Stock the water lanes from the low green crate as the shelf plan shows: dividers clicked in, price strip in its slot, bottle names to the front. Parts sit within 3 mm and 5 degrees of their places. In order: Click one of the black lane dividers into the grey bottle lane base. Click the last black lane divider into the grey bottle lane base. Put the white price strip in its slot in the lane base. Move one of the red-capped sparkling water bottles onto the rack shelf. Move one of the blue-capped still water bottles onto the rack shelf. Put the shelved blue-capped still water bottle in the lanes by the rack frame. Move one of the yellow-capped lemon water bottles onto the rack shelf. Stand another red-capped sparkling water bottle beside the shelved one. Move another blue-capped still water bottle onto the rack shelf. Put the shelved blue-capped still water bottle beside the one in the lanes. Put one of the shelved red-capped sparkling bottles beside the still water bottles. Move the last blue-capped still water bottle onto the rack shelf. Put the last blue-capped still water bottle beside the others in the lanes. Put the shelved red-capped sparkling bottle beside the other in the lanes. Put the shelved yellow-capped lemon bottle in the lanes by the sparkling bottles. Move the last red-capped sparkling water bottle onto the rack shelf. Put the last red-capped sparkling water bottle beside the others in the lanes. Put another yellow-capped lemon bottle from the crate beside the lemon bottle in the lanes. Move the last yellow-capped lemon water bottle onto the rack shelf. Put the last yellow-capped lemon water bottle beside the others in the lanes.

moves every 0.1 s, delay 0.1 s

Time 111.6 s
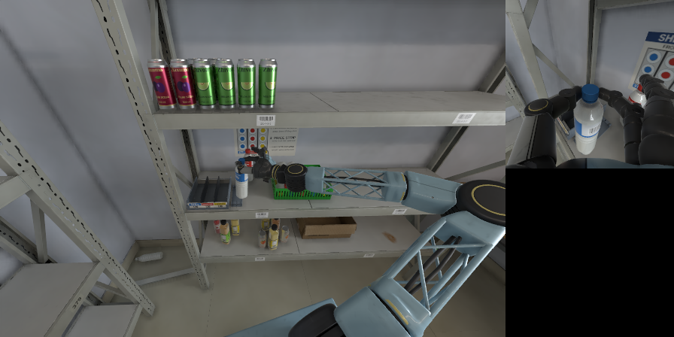C534 R485605418422514561561499579022t500477675i530594677m500522677r470594677e640581320 E485534

R476499477500480501500
R473500479500481501500
R468501481499481500500
R461501483499482500500
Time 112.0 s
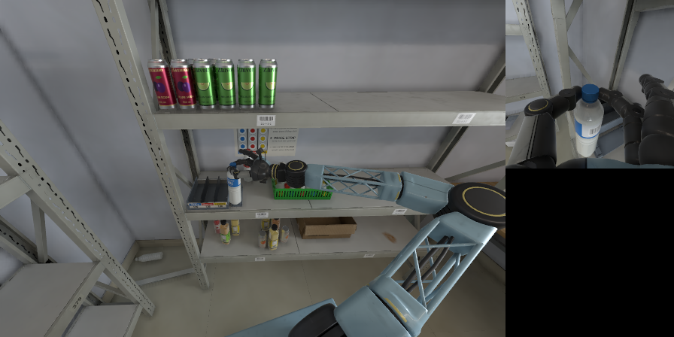C534 R476605408408514537537499593022t500477675i530594677m500522677r470594677e640585325 E485534

R455501486500483501500
R452503490500485501500
R451503493500486500500
R451503494500487500500
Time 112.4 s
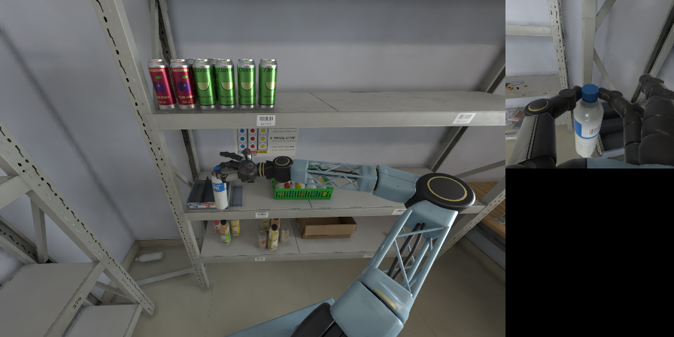C534 R458606401402514514514499599022t500477675i530594677m500522677r470594677e630588341 E485534

R453503496500488500500
R457503498500490500500
R462502498500492500500
R472501499500494500500
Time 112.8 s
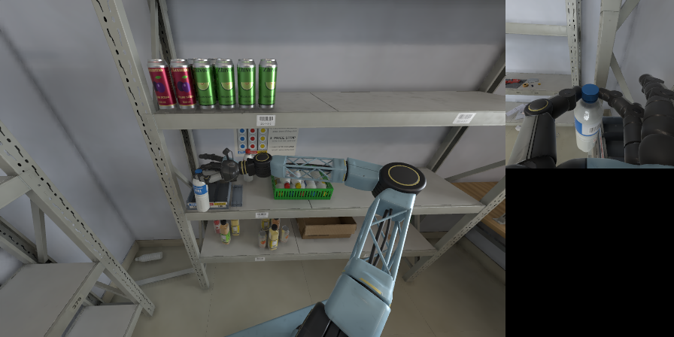C534 R439608399401514497497499600022t500477675i530594677m500522677r470594677e614590358 E485534

R481500499500496500500
R487500499500498500500
R490500499500498500500
hold
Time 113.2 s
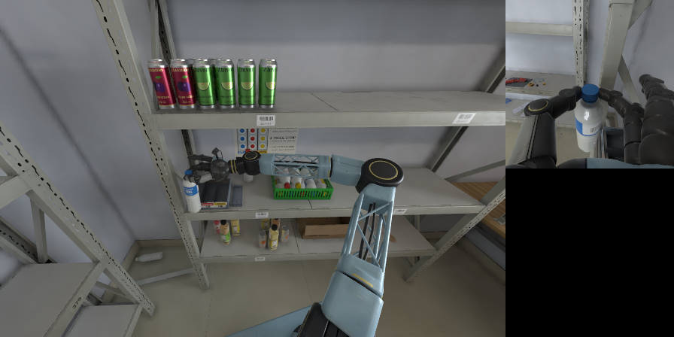C534 R429608399402514490490499599022t500477675i530594677m500522677r470594677e606591365 E485534

R499499500
hold
hold
R498499501
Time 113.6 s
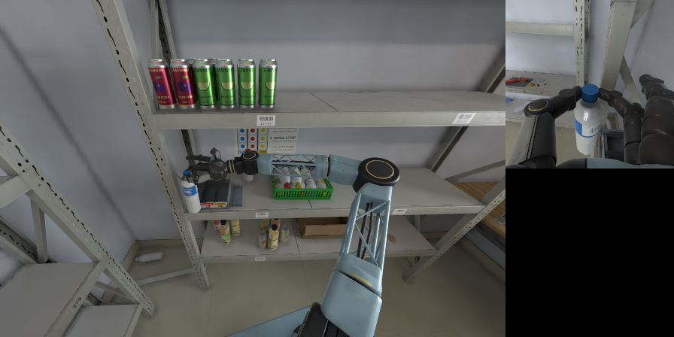C534 R428609399402514489489500599022t500477675i530594677m500522677r470594677e604591366 E485534

R495499502500499500500
R494499505501499499500
R495499508501499498500
R493499511501498497500
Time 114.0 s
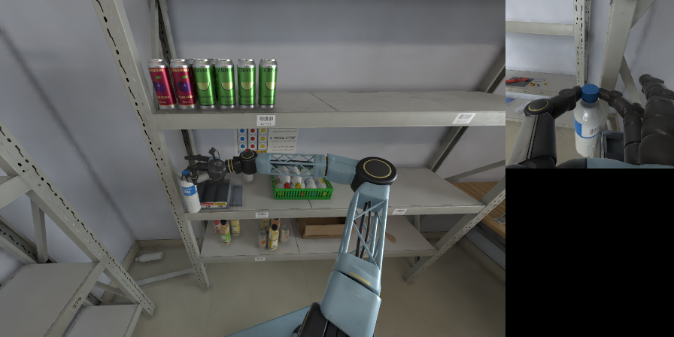C534 R427609400402515488488499599022t500477675i530594677m500522677r470594677e602590367 E485534

R489500514501498496500
R490500521501498495500
R493499525501499495500
R495499530501499495500
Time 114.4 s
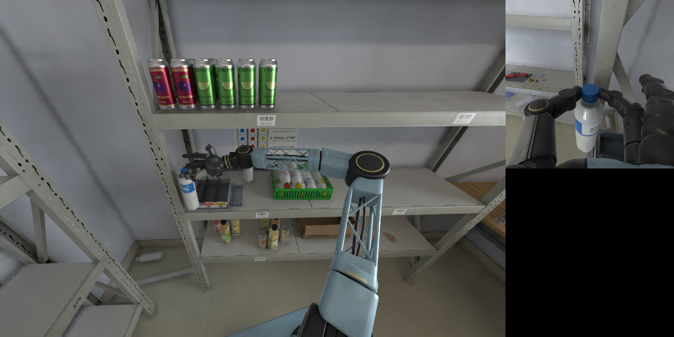C534 R423609406403520485485499599022t500477675i530594677m500522677r470594677e595585369 E485534

R493500532501499496500
R495500536501500497500
R498499538500501498500
R499499539500501498500
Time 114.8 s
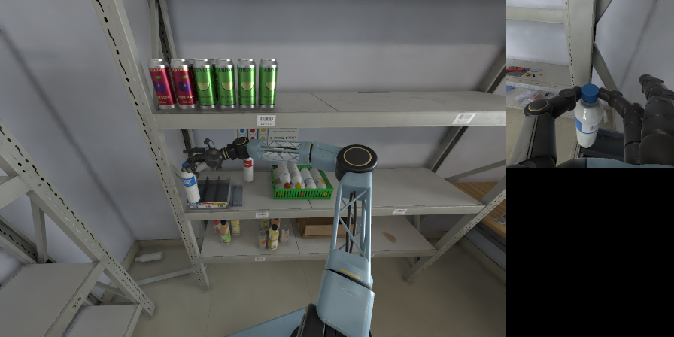C534 R421610419405526484483499599022t500477675i530594677m500522677r470594677e586581371 E485534

R498499539
R498500540
R499499539
R499499537
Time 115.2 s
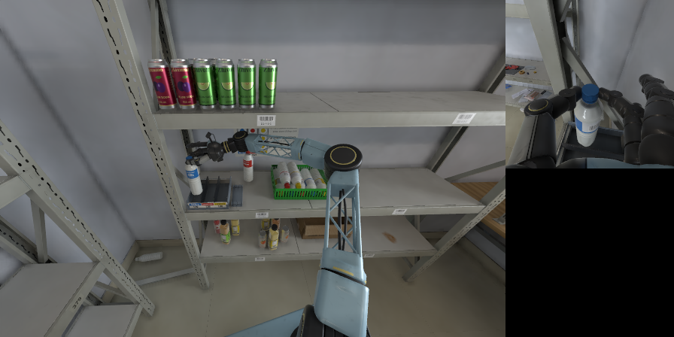C534 R420610433405527484483499599022t500477675i530594677m500522677r470594677e577583376 E485534

R499499533
R499500530
R499499527
R499498521
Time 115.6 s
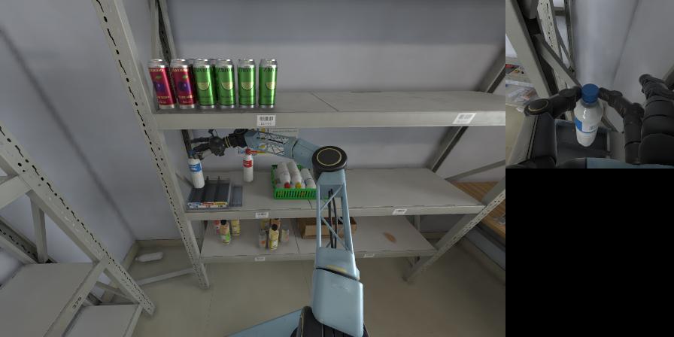C534 R420610450405527484483499599022t500477675i530594677m500522677r470594677e568587380 E485534

R500498515
R500498510
R500499507
R500499504
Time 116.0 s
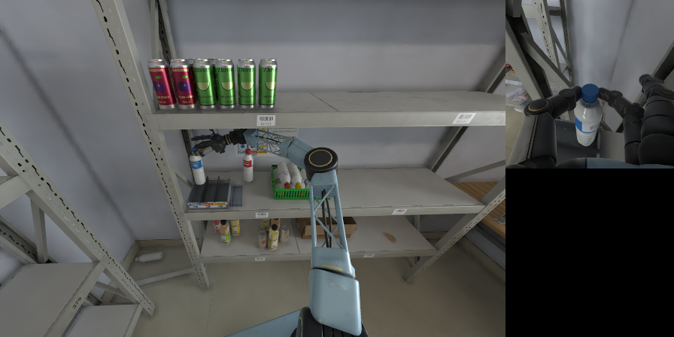C534 R419610457405527484484499599022t500477675i530594677m500522677r470594677e563590382 E485534

hold
hold
hold
hold
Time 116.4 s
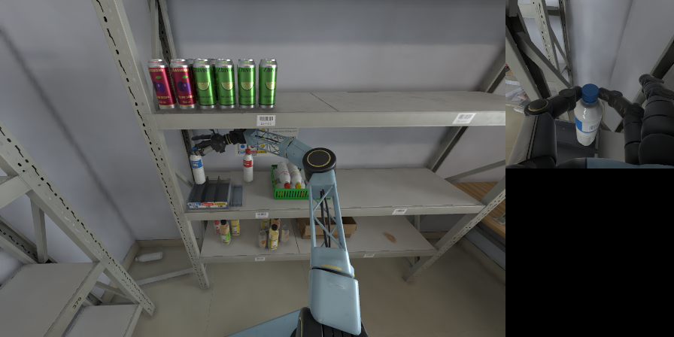C534 R419610458405527485484499599022t500477675i530594677m500522677r470594677e562590383 E485534

hold
R501497499
hold
hold
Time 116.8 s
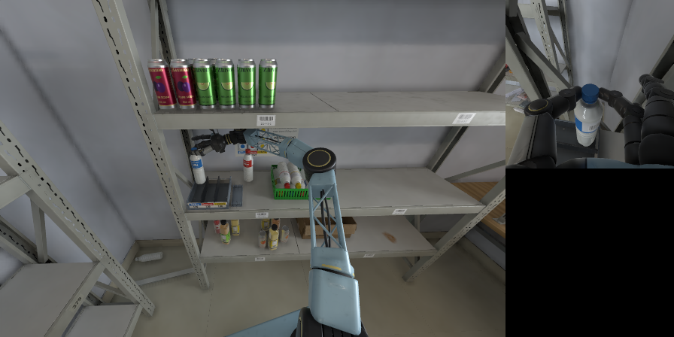C534 R419610458405527485484499599022t500477675i530594677m500522677r470594677e562590382 E485534

hold
R500506501
R500514501e501512504
R500519501
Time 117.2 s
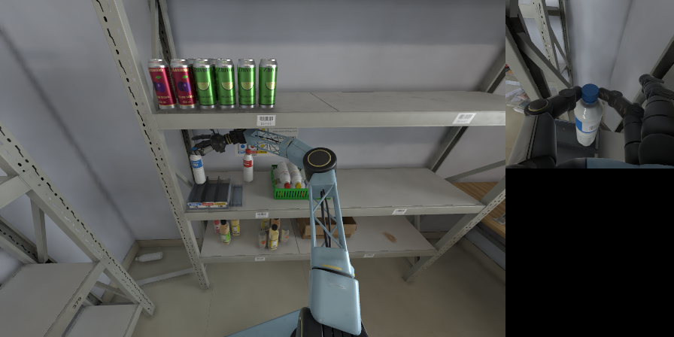C534 R419610458405527485484499599022t500477675i530594677m500522677r470594677e562590383 E485534

R501518501
R501515500
R500514501
R500511501
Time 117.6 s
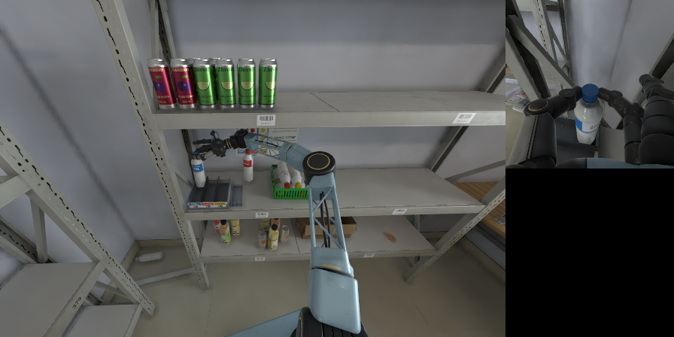C534 R419618459405527485484499599022t500477675i530594677m500522677r470594677e563595384 E485534

R500508499
R501504499
hold
hold
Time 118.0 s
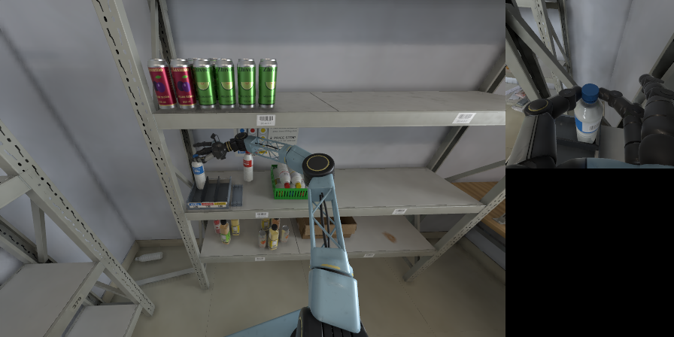C534 R419621459405527485484499599022t500477675i530594677m500522677r470594677e563597385 E485534

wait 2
R499503501t500521491m500466484
Rt500507498m500487496
Rt500499500m500500501
Rm500501500
hold
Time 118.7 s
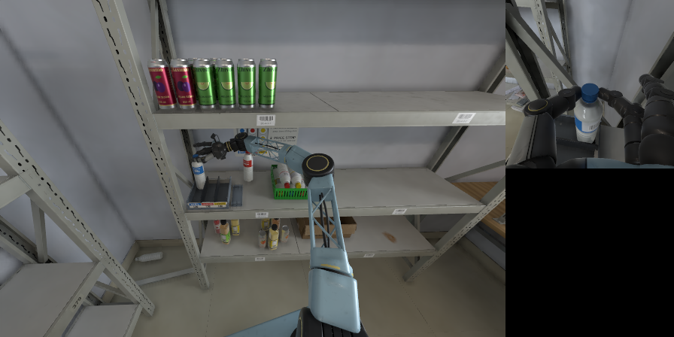C534 R419621460405527485484499599025t500475675i530594677m500523678r470594677e563597385 E485534

R499502500t500500499m500500499
Rt500498500m500502500
Rt500496500m500503500
R500501500500499500500m500503500
Rt500497500
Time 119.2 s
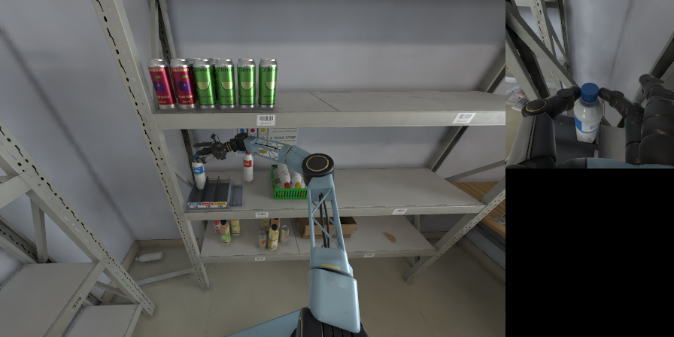C534 R419622459405527485484499599030t500473675i530594677m500525677r470594677e563597385 E485534

R500497500t500499500i500504498r500504498
R503481501t500499500i500517491m500501500r500516491
R509466501501500500500t500498501i500523486m500503501r500517491
R522466500504499499500t500497501i500522486r500516490
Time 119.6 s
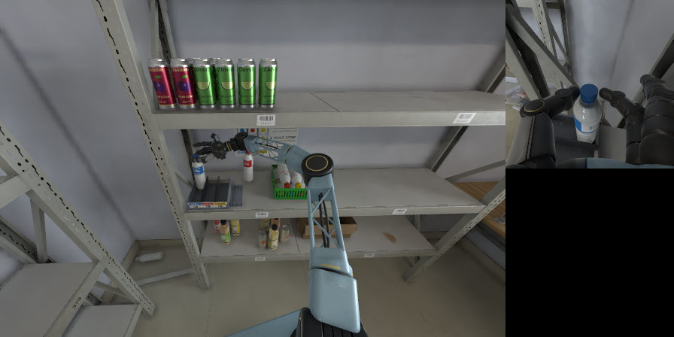C534 R420620459405527484483499599034t500470675i530599675m500528677r470599675e562596384 E485534

R535477497507497499500i500514490r500516489
R546492495509495499500i500509493m500501500r500513490
R552502493511493500500i500505496r500510492e536502491
R554508492512492499500e538506490
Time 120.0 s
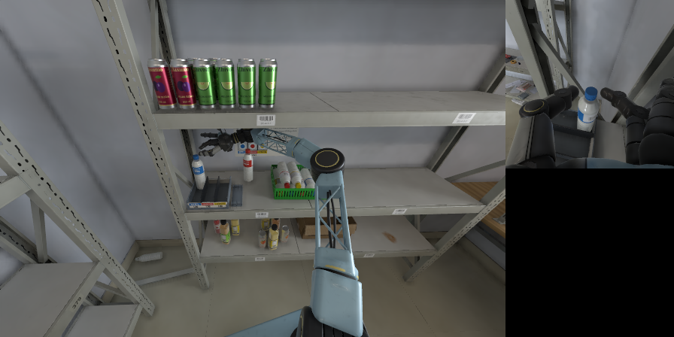C534 R432610458406530484480491598039t500468676i530621660m500530678r470620661e570589380 E485534

R554509492513492499500r500503497
R554509492513492499500i500502498
R554509492513492499500
R555509493513492498500r500504496
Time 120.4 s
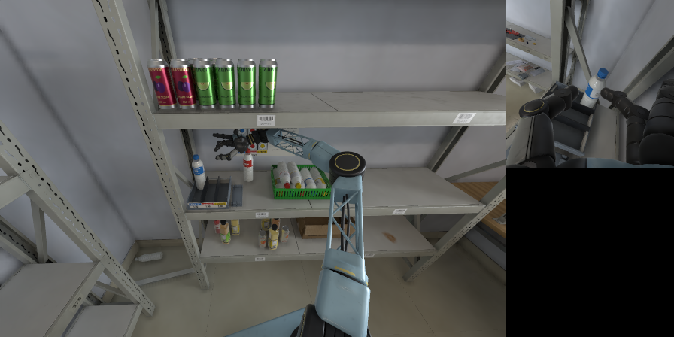C534 R454613455408534480470473592039t500468676i530623659m500530678r470622660e586591375 E485534

R554509492514492498500i500503497
R554508492514491499500
R555509492514491499500e529506485
R554509492513492498500e529506484
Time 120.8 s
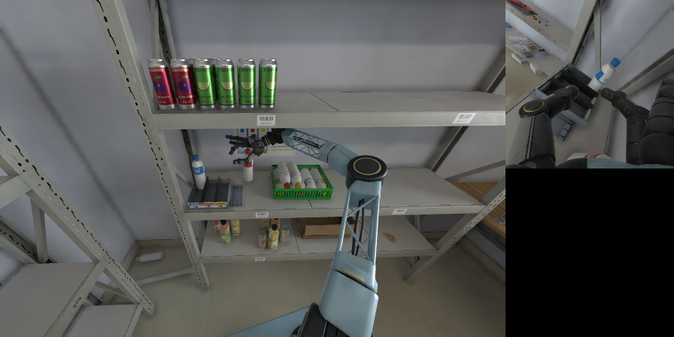C534 R477617452411540479461456581039t500468676i530622659m500530678r470622659e600591369 E485534

R554509491514492498500
R554508492514491498500
R554510492514491498500
R554509492513492499500
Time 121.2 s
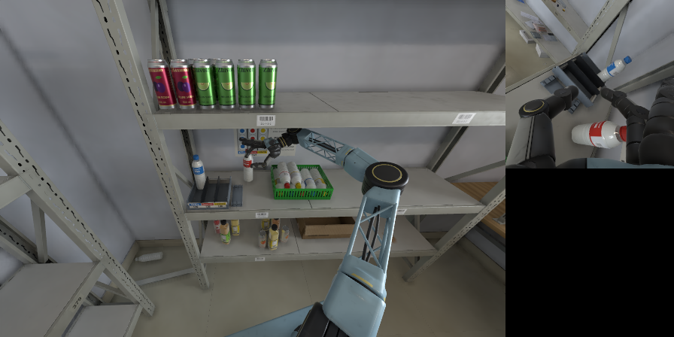C534 R499621449414546478452442566039t500468676i530622659m500530678r470622659e612593361 E485534

R554509491513492499500e525508481
R554508492514492498500e524508481
R553509492514492498500
R554508492513492498500
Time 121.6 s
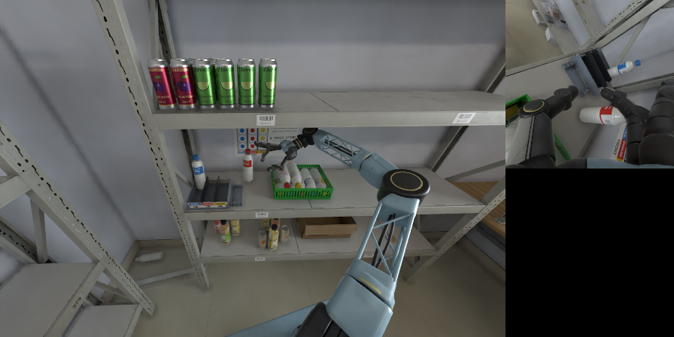C534 R521624445417552479445432548039t500468676i530622659m500530678r470622659e622595353 E485534

R554509491513492499500
R554509492513492499500
R554509492513493498500e520510480
R554509492513493498500
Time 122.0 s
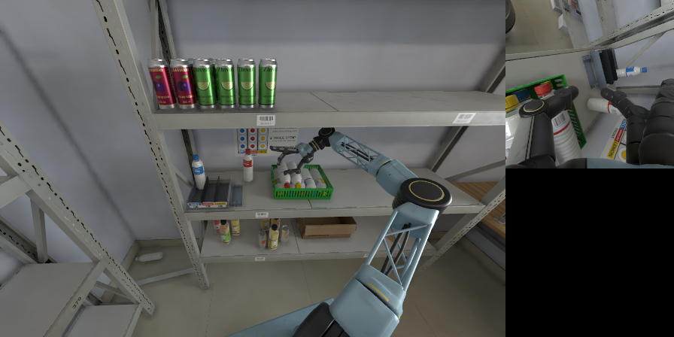C534 R544628442420557481440425528039t500468676i530622659m500530678r470622659e631598344 E485534

R554509491513493498500
R553509492512493499500
R549508492511493499500
R532506495507495499500
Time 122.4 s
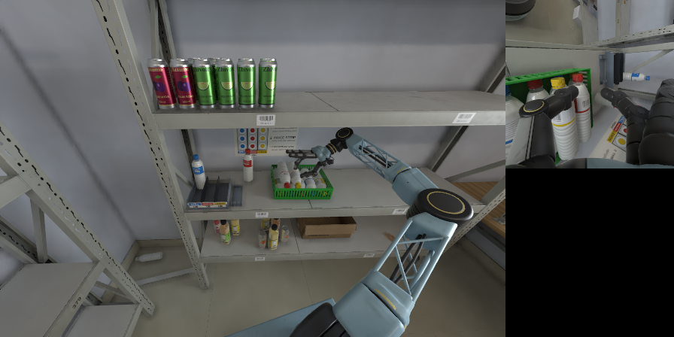C534 R566632438423562485437423507039t500468676i530622659m500530678r470622659e639602336 E485534

hold
R499500500
hold
hold
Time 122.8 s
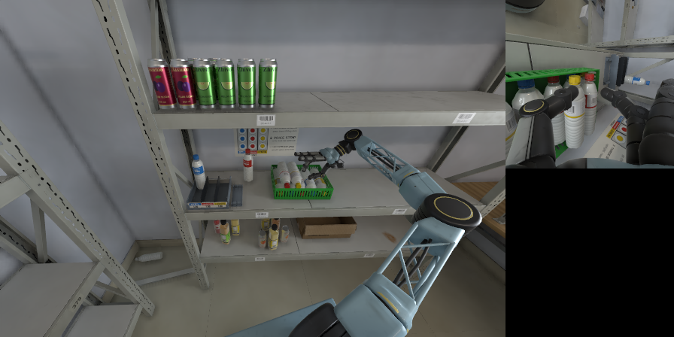C534 R574633437424563485436423500039t500468676i530622659m500530678r470622659e641603333 E485534

R500500500
hold
R499501501
hold
hold
